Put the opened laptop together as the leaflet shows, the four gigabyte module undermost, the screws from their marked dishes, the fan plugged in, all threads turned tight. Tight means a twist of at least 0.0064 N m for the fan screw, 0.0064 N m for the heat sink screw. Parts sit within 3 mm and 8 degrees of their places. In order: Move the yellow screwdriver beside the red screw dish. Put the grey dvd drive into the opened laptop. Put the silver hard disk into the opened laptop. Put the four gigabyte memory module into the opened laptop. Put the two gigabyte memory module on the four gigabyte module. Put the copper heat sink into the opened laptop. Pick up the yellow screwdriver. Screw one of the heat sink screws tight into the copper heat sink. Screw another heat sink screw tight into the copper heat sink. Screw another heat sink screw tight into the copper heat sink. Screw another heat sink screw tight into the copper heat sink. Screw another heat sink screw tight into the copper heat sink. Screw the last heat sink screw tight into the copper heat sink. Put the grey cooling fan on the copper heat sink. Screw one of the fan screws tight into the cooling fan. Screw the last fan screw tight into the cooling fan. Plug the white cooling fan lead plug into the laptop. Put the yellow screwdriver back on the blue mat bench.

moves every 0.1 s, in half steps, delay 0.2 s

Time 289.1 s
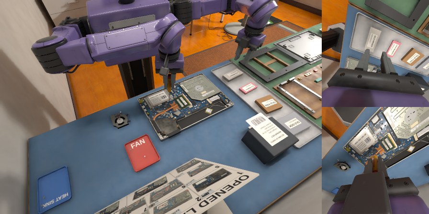C551 R504610370500600500600500509016e422562356 L587615411500600500564500423034e589582491

R503500500500330500500e523580497
R501500502500332500500
R501504502500332500500
R500508503500340500500e512544503
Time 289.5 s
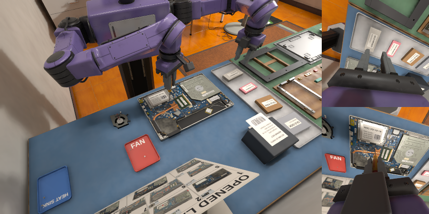C551 R504610370500600500555500584016e424574355 L587615411500600500564500423034e589582491

R500514503500380500500e507526502
R501514502500436500500e500508500
R500512500500518500500e492486496
R499508498500588500500e483462495
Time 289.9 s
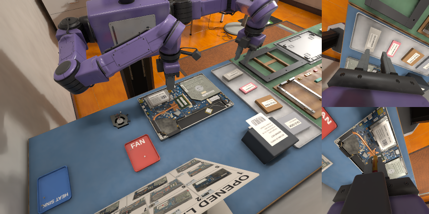C551 R505612370500600500480500598016e426582355 L587615411500600500564500423034e589582491

R498504497500636500500e482440496
R498502497500658500500
R498502497500666500500e484428502
R498504497500670500500
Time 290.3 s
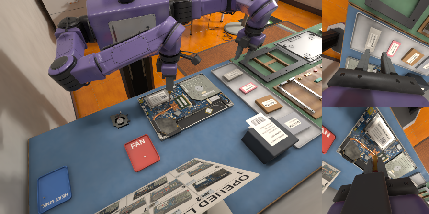C551 R505612370500600500520500598016e425578355 L587615411500600500564500423034e589582491

R499504498500670500500e487426510
R497504500500670500500e491424515
R497504500500670500500
R497504500501670502500e495426522
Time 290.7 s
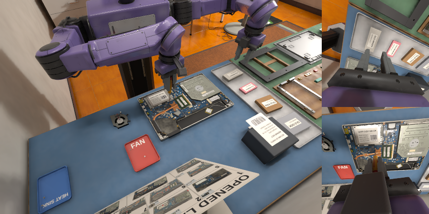C551 R504612370500600500588500547016e422567355 L587615411500600500564500423034e589582491

R497504500501670502500
R497504500501670502500e499430528
R497504502501670502500
R497504502501670502500e504430538
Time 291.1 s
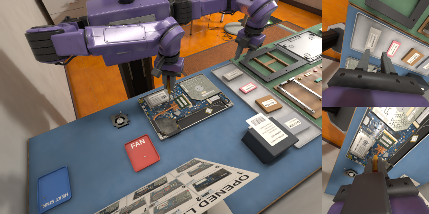C551 R504612370500600500592500460016e421555358 L587615411500600500564500423034e589582491

R498504504501670502500
R498504504500670503500e513430549
R500504503500670503500
R500504503501670502500e519436556
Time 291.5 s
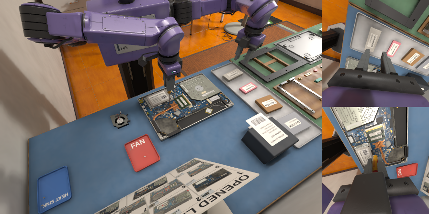C551 R504612370501600500526500403016e421544364 L587615411500600500564500423034e589582491

R500504503500670500500
R500504503500670500500e525442567
R501504502500670500500
R501504502501670502500e532454569
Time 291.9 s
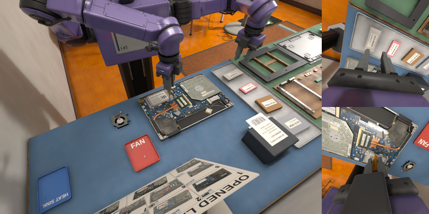C551 R504612370501600500440501420016e423533372 L587615411500600500564500423034e589582491

R503504500501670502500e533460568
R503504500500670500500
R503504500498670501500e539468576
R502504499498670501500
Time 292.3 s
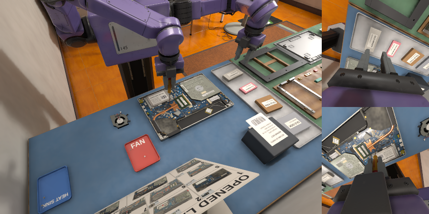C551 R504612370501600500400501497016e427525383 L587615411500600500564500423034e589582491

R502504499498670501500
R502504499500662500500
R502504499500620500500e530490558
R500504500500572500500
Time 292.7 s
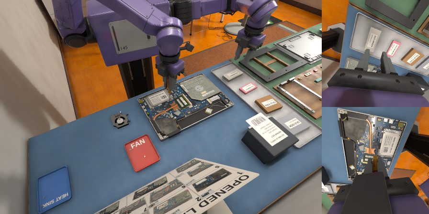C551 R505613370500600500435500576016e433521395 L587615411500600500564500423034e589582491

R500504500
hold
hold
hold
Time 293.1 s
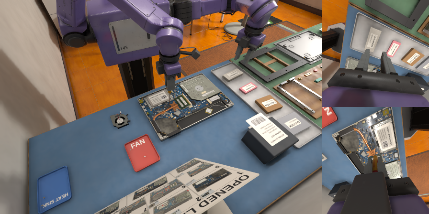C551 R505613370500600500472500596016e437519402 L587615411500600500564500423034e589582491

R498494501498450501500
R498486501500398500500
R498484501500356500500e458510434
R498488501500338500500e454518419
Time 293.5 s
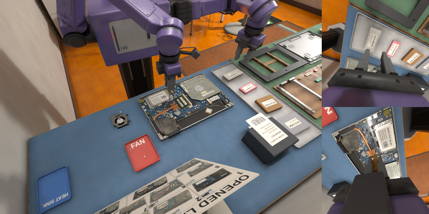C551 R505612370500600500463500593016e437519402 L587615411500600500564500423034e589582491

R497494500500334500500e458526414
R497498500500332500500
R497498500500332500500e464540419
R497500500500332500500
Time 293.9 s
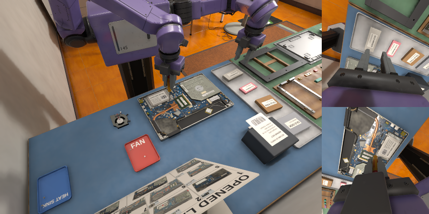C551 R504611370500600500406500534016e430521391 L587615411500600500564500423034e589582491

R497500500500332500500e469554422
R499500498500332500500
R499500498500332500500e477564429
R498500497500330500500
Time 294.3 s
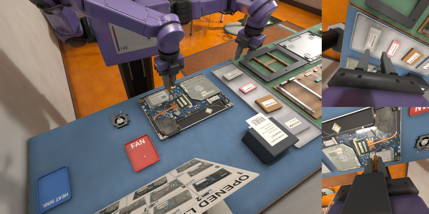C551 R504611371500600500414500448016e425528379 L587615411500600500564500423034e589582491

R499504496500330500500e485572438
R499508496500340500500
R500512497500382500500
R500516500500438500500
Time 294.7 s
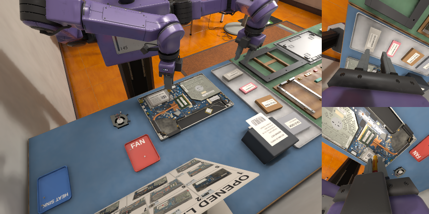C551 R504611370500600500487500401016e422537369 L587615411500600500564500423034e589582491

R500514500500514500500e502502499
R500508503500578500500e504474518
R500504503500622500500e509454534
R500504503500644500500
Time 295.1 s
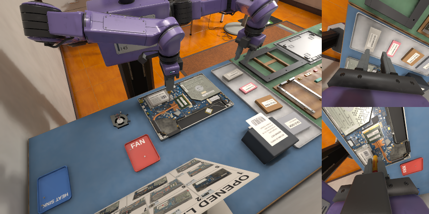C551 R504613370500600500518500402016e421543364 L587615411500600500564500423034e589582491

R500504503500654500500e516440553
R501504502500656500500
R501504502500658500500e524446560
R501504502500658500500
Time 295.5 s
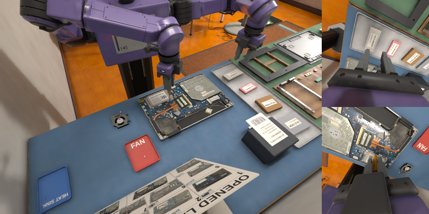C551 R504613370501600500448500414016e423536370 L587615411500600500564500423034e589582491

R503504500500658500500
R503506500500658500500e533458571
R502506499500658500500
R502506499500656500500
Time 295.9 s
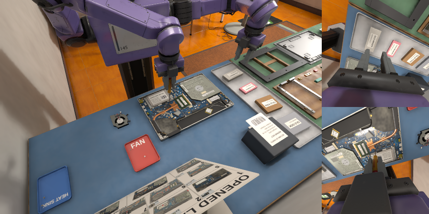C551 R504613371500600500402500479016e426527380 L587615411500600500564500423034e589582491

R502506499500656500500e537472573
R502504499500650500500
R502504499500612500500
R500504497500568500500
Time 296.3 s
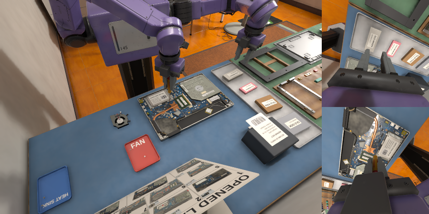C551 R504613370500600500417500556016e431522391 L587615411500600500564500423034e589582491

R499504498500532500500
hold
hold
hold
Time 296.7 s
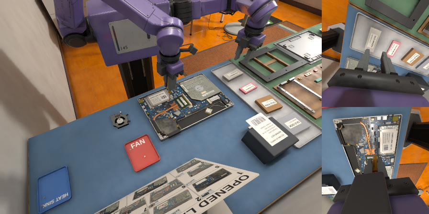C551 R505613370500600500444500583016e435520397 L587615411500600500564500423034e589582491

R500494500500458500500
R498486501500414500500
R498484501500376500500e463516440
R497488500500360500500e461522428
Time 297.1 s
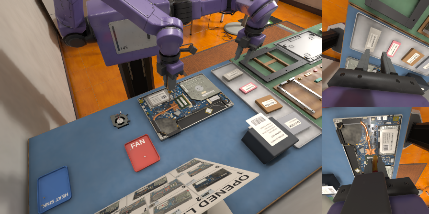C551 R505613370500600500438500579016e434520397 L587615411500600500564500423034e589582491

R497494500500356500500e463530424
R497498500500354500500
R497502500500352500500
R499506498500360500500e475546433
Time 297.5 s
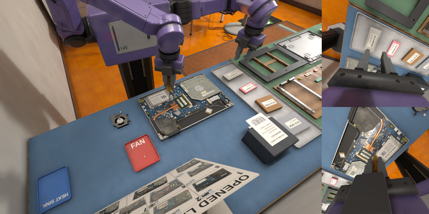C551 R504611371500600500402500518016e429523388 L587615411500600500564500423034e589582491

R499512498500396500500
R499516498500446500500
R500514500500516500500
R501508502500574500500
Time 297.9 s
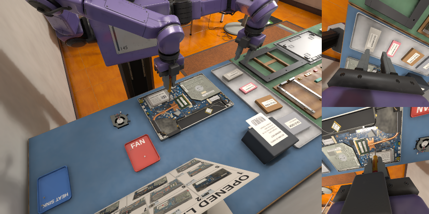C551 R504612370500600500413500451016e425529378 L587615411500600500564500423034e589582491

R501504502500614500500e522466551
R503504500500626500500
R502504499500598500500
R502504499500560500500
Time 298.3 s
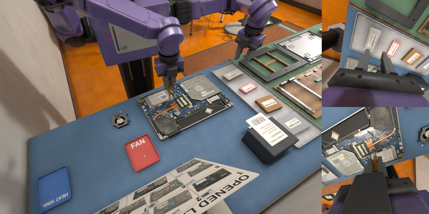C551 R504613370500600500402500482016e426527380 L587615411500600500564500423034e589582491

R500504500
hold
hold
hold
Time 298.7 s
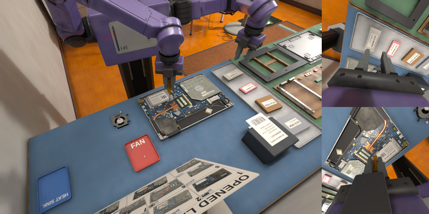C551 R504613370500600500401500516016e429524386 L587615411500600500564500423034e589582491

hold
hold
hold
hold
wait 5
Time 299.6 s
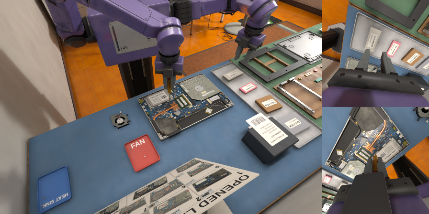C551 R504613370500600500401500517016e429524386 L587615411500600500564500423034e589582491

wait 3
R493486495500498500500
R484470487500496500500
R457460465498486501500e450490488
R429458442496476501500e424490478
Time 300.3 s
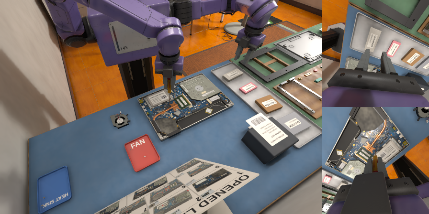C551 R504613370500600500401500517016e429524386 L587615411500600500564500423034e589582491

R396466416493466501500e397496466
R375474400491458502500e379504463
R362482390492454503500
R356486385491450505500
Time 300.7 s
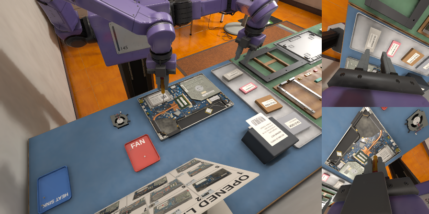C551 R496607363501600498400501507016e419522384 L587615411500600500564500423034e589582491

R354490383491450505500e370532470
R353494381491450505500e372542473
R353498381492450506500e377550477
R352500380491450507500e385556484
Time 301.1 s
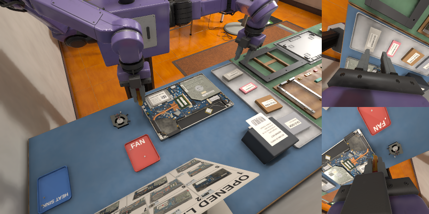C551 R475604346501600494402500482016e399525378 L587615411500600500564500423034e589582491

R352502380491450507500e393560490
R352502380491450507500e403564493
R352504380491450507500e412566495
R352506380491450507500e423564497
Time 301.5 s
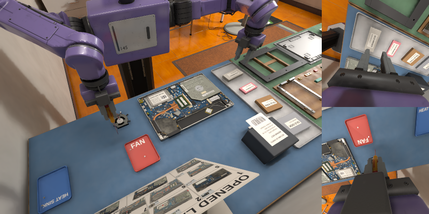C551 R453604328501599489410496456016e381533375 L587615411500600500564500423034e589582491

R352510380490452510500e435564495
R353512379490452510500e447562494
R356514382490454510500e460558491
R362518387490454510500e471554489
